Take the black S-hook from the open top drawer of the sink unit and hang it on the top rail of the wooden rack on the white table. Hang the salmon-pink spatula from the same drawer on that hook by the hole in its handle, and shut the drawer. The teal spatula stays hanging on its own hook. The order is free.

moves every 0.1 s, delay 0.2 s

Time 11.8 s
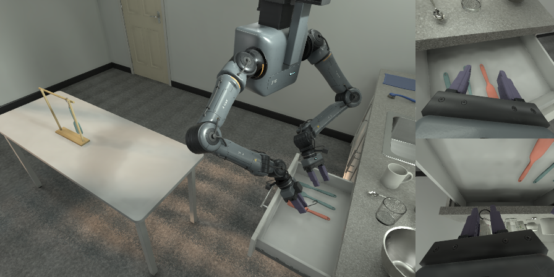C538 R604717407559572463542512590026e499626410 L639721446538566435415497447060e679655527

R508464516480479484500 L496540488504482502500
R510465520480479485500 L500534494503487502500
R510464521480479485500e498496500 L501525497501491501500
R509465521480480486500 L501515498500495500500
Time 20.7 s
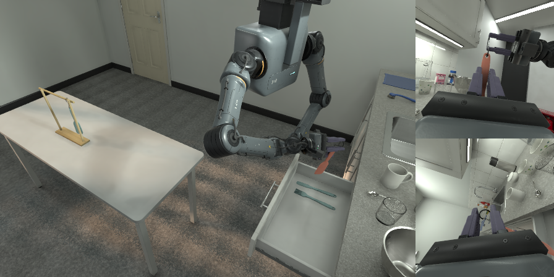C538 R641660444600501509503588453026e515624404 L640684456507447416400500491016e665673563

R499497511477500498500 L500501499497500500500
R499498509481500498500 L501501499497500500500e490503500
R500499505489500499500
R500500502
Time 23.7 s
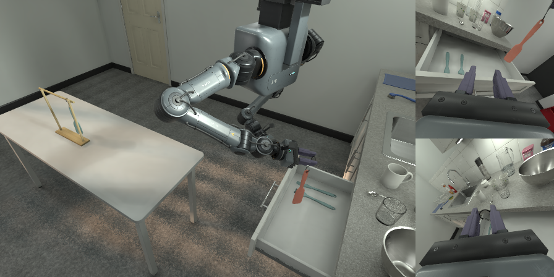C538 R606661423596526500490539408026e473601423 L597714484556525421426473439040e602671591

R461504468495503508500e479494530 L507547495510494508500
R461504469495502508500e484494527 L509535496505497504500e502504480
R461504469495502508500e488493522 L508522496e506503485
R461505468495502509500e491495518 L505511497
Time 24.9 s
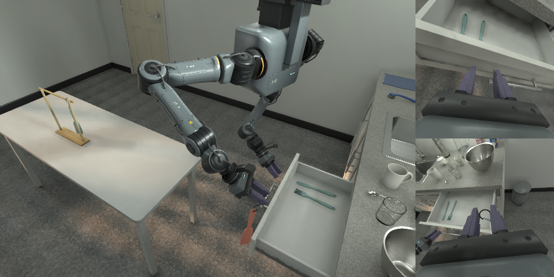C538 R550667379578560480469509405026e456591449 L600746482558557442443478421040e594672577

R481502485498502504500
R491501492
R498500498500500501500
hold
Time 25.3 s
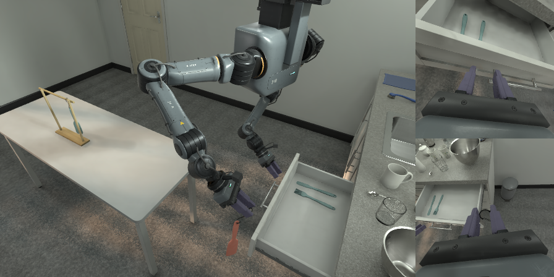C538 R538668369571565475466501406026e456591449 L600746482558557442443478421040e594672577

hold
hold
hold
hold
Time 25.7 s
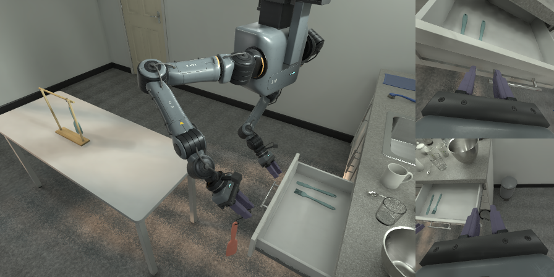C538 R538668369571566475466500406026e456590449 L600746482558557442443478421040e594672577

hold
hold
hold
L507500495
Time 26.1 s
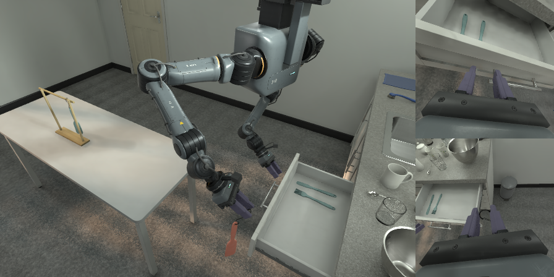C538 R538669369571566475466500406026e456590449 L600746482558557442443478421040e594672577

L515500489501500499500
L521500487
L524500486500499500500
L534501484
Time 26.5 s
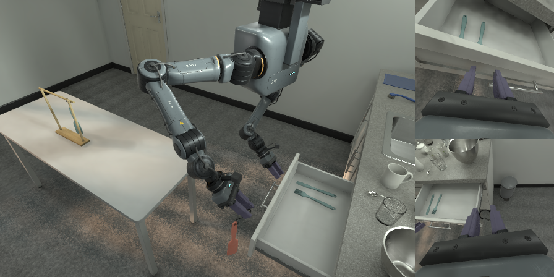C538 R538669369571566475466500406026e456590449 L603746480559557442442479421040e596673576

L548502480499498499500
L557503479499497498500
L559503478499497498500
L559503479499497499500
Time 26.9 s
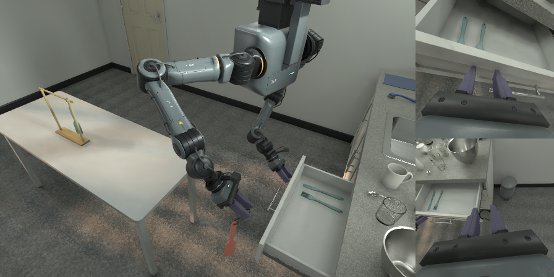C538 R537668369571566475466500406026e456590449 L616746473559557443444479420039e602676573

L558503479500497499500
L559503480500497499500
L559503480499497499500
L559503480499496498500
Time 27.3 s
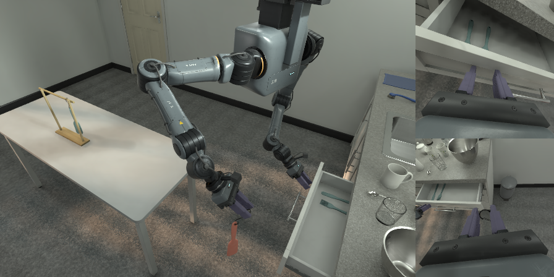C538 R537668369571566475466500406026e456590449 L636747464562556444446478419039e613679567

L559502480
L556502480499497499500
L552502482499496499500
L542501486
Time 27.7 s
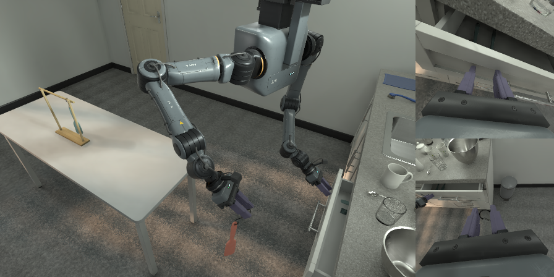C538 R537668369571566475466500406026e456590449 L659749455565554446449479417041e624681559

L530501488
L522501491
L518500491
L517500491
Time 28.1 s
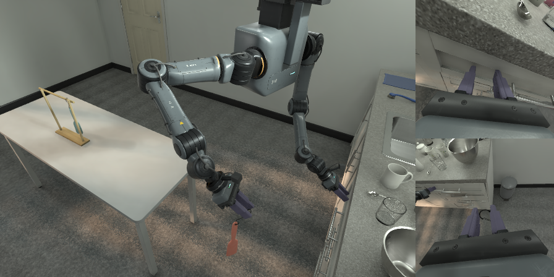C538 R538668369571566475466500406026e456590449 L680749447567553448451478415040e631680551

L516500492
L510500495
L500500500
hold
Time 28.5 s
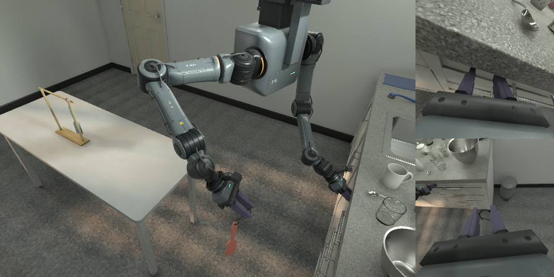C538 R538668369571566475466500406026e456590449 L687749443567553448452479415040e635679546

hold
hold
hold
hold
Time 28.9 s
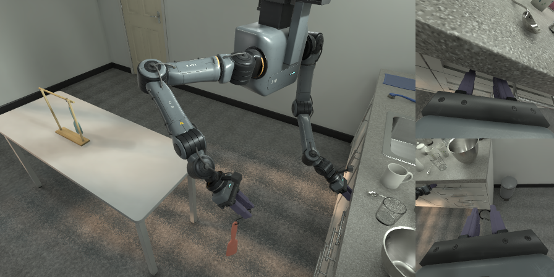C538 R538669369571566475466500406026e456590449 L687749443567553448452478415040e635679547

L498500501
L491499505
L482498512
L471496521500501500500
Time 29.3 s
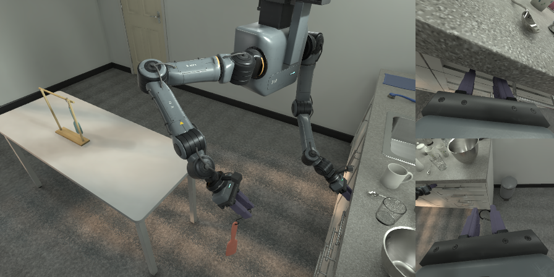C538 R538668369571566475466500406026e456590449 L686749443567553448452478415040e635679547

L463492527501502500500
L461485533501506500500
L463477536501510500500
L471469541502515499500
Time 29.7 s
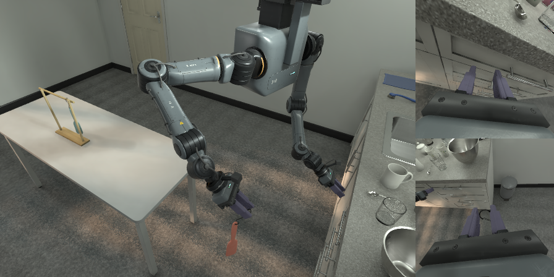C538 R538668369571566475466500406026e456590449 L674747452566553448450479416040e630681557

L476462540503519499500
L481462536503520500500
L484466531502518500500
L488475523501513500500
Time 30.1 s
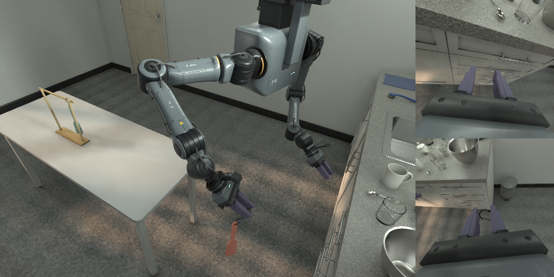C538 R537669369571566475466500406026e456590449 L660734469554555436434482428040e635677585

L492484515501509500500
L496492506
L500497501
hold
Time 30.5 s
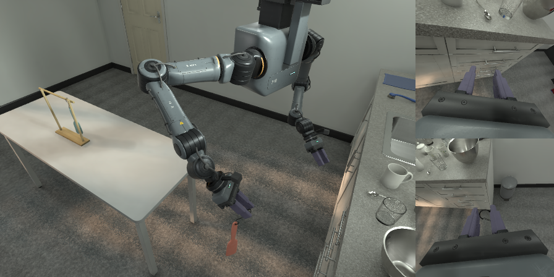C538 R538669369571566475466500406026e456590449 L654722480539557428420483443040e646668601

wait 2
L500500500
B499500500
B497499500
B493498500
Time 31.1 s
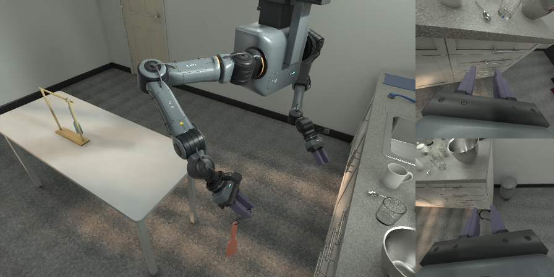C538 R538669369571566475466500406026e456590449 L654722480539557428420483443040e647668602

B489497499
B485495499
B482494499
B478493499
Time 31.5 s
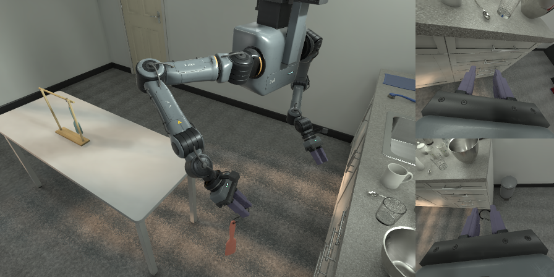C538 R535668370571566475466500406026e454590451 L652721481539557428419483443040e645668604

B475493499
B471492498
B468491498
B465489498
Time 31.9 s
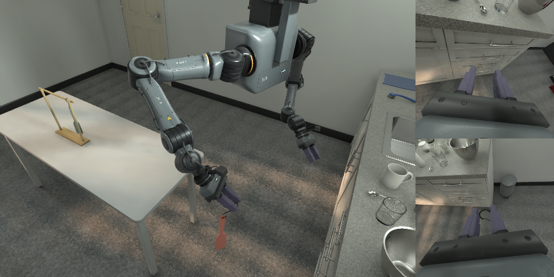C538 R526668376571566475466500406026e445590456 L643722486539557428419483443040e637668609

B462488498
B459487498
B456487498
B452486497
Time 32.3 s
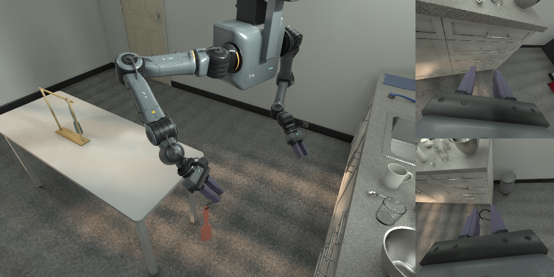C538 R512668385571566474465500406026e431590466 L630721495538557427419483444040e624668617

B450485497
B448484497
B445484497
B443483497
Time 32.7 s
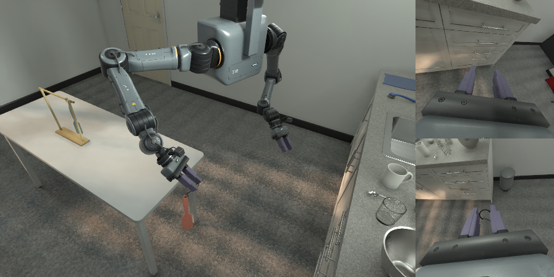C538 R492669397570566474465500406026e413590479 L611722506538557427418483445040e606668628

B440482497
B438482496
B437481496
B436481497
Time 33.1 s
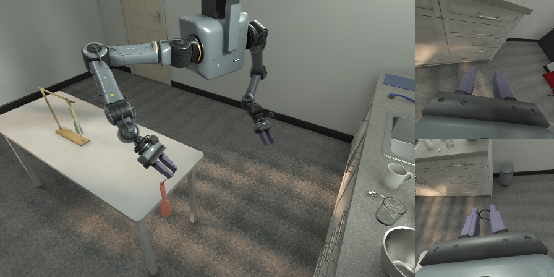C538 R469669412570566473464500407026e390590495 L589721520537557427418483445040e585668643

B434480497
B432480496
B431479496
B430479496
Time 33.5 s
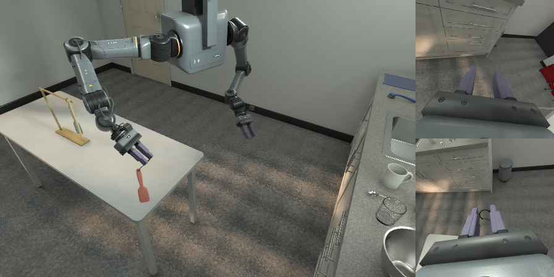C538 R446668428570566472463500407026e365590514 L567721534536557426417483446040e561668659

B429479496
B429479496
B429479496
B429479496
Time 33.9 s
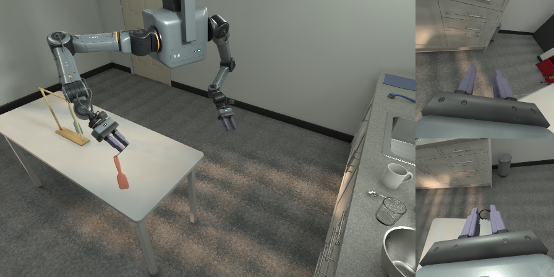C538 R414668449570566471462500408026e337590534 L537722554535557426417483447040e536668677

B428478496
B428478496
B429479496
B430480496
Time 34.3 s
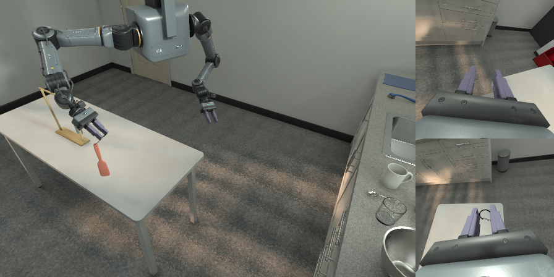C538 R386669470569566470460500408026e310590555 L509722573534557426416483448040e510668695

B430479496
B431479496
B433480496
B434480497
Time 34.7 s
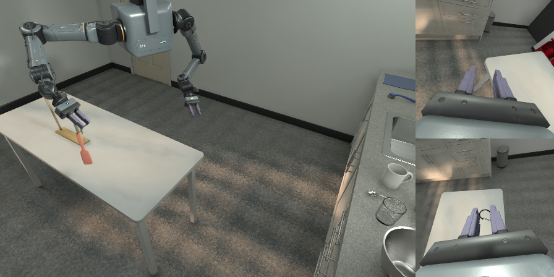C538 R358669490569566470459500409026e282590576 L483721592534557425415483449040e484668714

B435481497
B437481496
B439482496
B441482497
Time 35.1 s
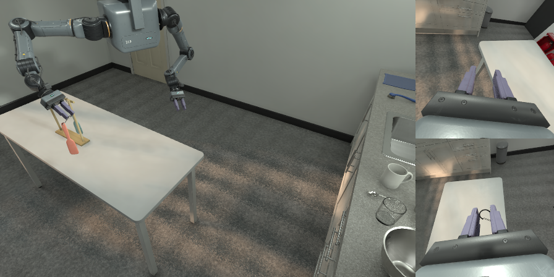C538 R331668509568566469458500409026e257590596 L457722610533557425415483450040e460668732

B444483497
B446484497
B448485497
B450485497
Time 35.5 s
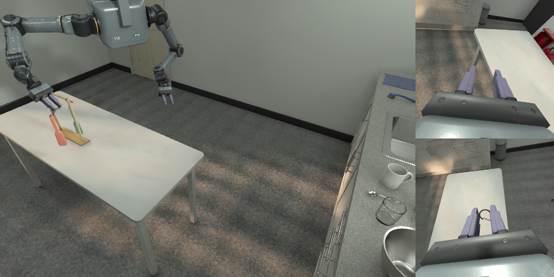C538 R310669525568566468457500410026e235590615 L437722624532557425414483451040e439668748

B453486498
B456487498
B459488498
B462488498
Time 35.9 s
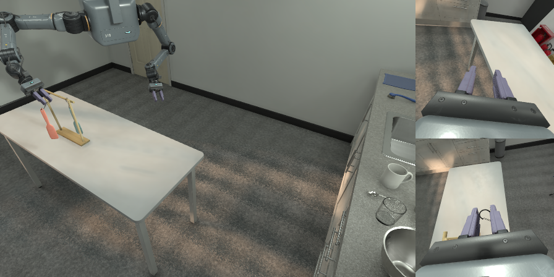C538 R290669541568566468457500410026e216590630 L418722639531557424414483452040e422668762

B466489498
B469491498
B472492498
B475493499
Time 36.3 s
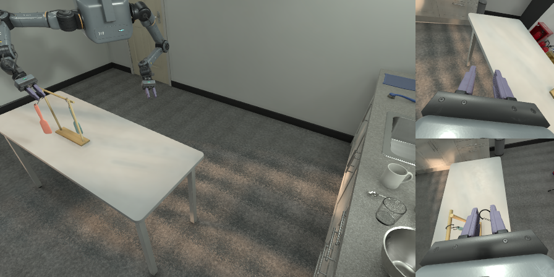C538 R273669554568566467456500410026e202590642 L402722651531557424414483452040e408668773

B479494499
B483494499
B486495499
B490497499
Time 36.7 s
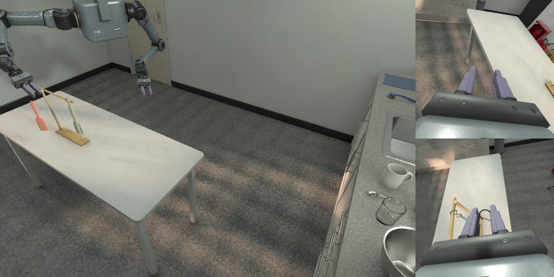C538 R264669562567566467456500410026e193590651 L393722658530557424413483453040e400668780

B494498500
hold
hold
hold
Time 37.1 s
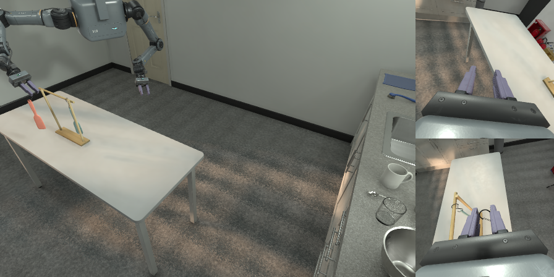C538 R260669565567566467455500411026e189590654 L389722661530557424413483453040e396668783

hold
hold
hold
hold
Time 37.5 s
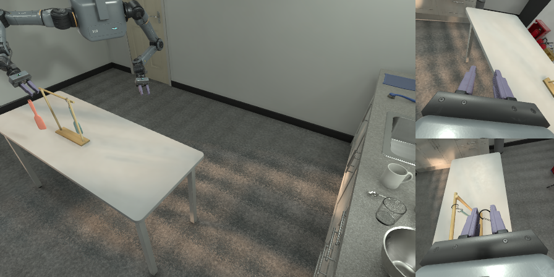C538 R260668564567566467455500410026e189590654 L389722661530557424413483453040e396668783

hold
hold
R500500501
R502502507
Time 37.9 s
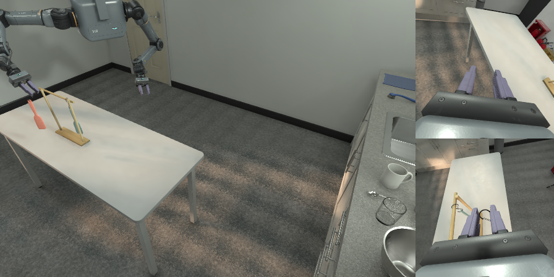C538 R260669564567566467455500410026e189590654 L389722661530557424413483453040e396668783

R504505515
R506507522500501500500
R508508525
R508509526
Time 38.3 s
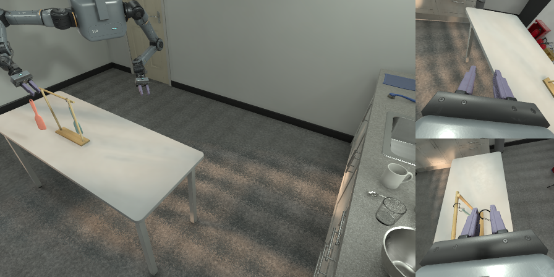C538 R261670568567566467455500410026e188590656 L389722661530557424413483453040e396668783

R508509526
R508509527500501500500
R508509526e497500515
R507508523
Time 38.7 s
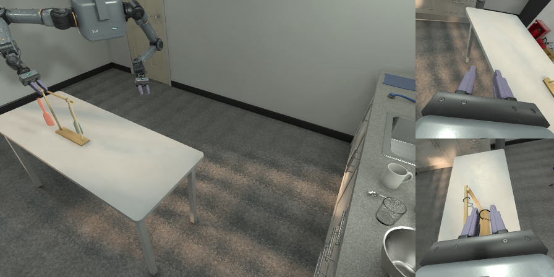C538 R264673578567566466455500411026e187588661 L389722661530557424413483453040e396668783

R508506519
R507505515
R506505512
R503503507
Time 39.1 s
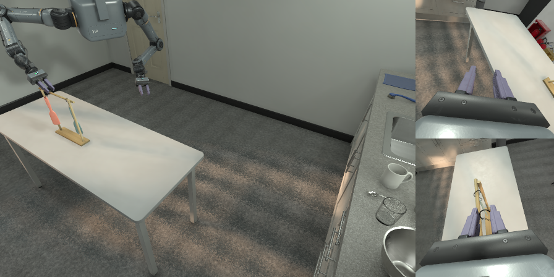C538 R268677589567566465454500411026e186588666 L389722661530557424413483453040e396668783

hold
R500500500
hold
hold
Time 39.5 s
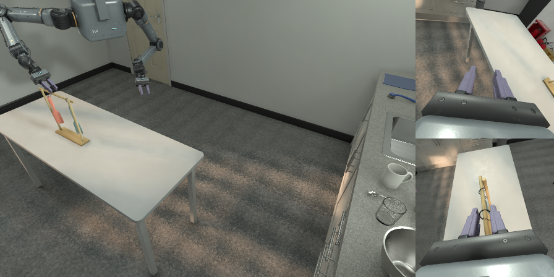C538 R269678593567566465454500411026e186588667 L389722661530557424413483453040e396668783

hold
hold
hold
hold
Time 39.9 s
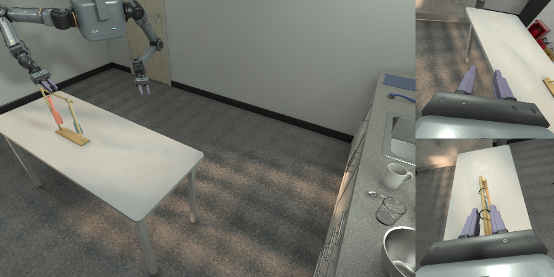C538 R269678593567566465454500411026e186588667 L389722661530557424413483453040e396668783

hold
hold
R501503502
R502506503
R502506503
